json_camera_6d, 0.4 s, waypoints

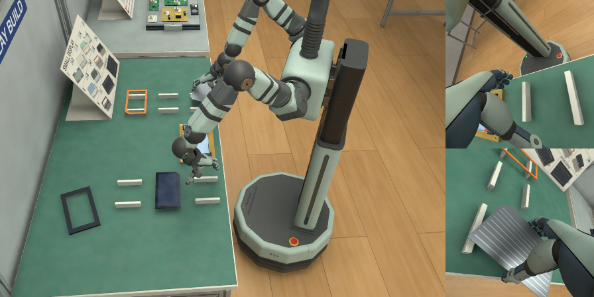R -67 -245 1836, 8 74 67, -91 -21 34, 81, tips 4 9 106, 19 108 92, 3 107 94, -11 108 90. L -73 101 1468, -15 75 65, -73 36 -59, 81, tips 12 27 93, 18 -106 93, 3 -107 95, -10 -107 91. Base. Camera 2004, 4 -69 -72
{"right": {"position": [-0.067, -0.245, 1.836], "rotation": [-0.395, 0.642, -0.657, -0.915, -0.210, 0.345], "gripper": 0.081, "thumb": [0.004, 0.009, 0.106], "index": [0.019, 0.108, 0.092], "middle": [0.003, 0.107, 0.094], "ring": [-0.011, 0.108, 0.090]}, "left": {"position": [-0.073, 0.101, 1.468], "rotation": [0.673, 0.555, -0.489, -0.725, 0.363, -0.585], "gripper": 0.081, "thumb": [0.012, 0.027, 0.093], "index": [0.018, -0.106, 0.093], "middle": [0.003, -0.107, 0.095], "ring": [-0.010, -0.107, 0.091]}, "base": [0.000, 0.000, 0.000]}

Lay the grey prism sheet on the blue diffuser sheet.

{"right": {"position": [-0.058, -0.251, 1.842], "rotation": [-0.569, 0.569, -0.593, -0.819, -0.331, 0.469], "gripper": 0.071, "thumb": [0.005, 0.014, 0.106], "index": [0.018, 0.105, 0.093], "middle": [0.003, 0.107, 0.094], "ring": [-0.011, 0.107, 0.091]}, "left": {"position": [-0.073, 0.102, 1.468], "rotation": [0.673, 0.555, -0.489, -0.725, 0.362, -0.585], "gripper": 0.081, "thumb": [0.012, 0.027, 0.093], "index": [0.017, -0.106, 0.093], "middle": [0.003, -0.107, 0.094], "ring": [-0.011, -0.106, 0.091]}, "base": [0.000, 0.000, 0.000]}
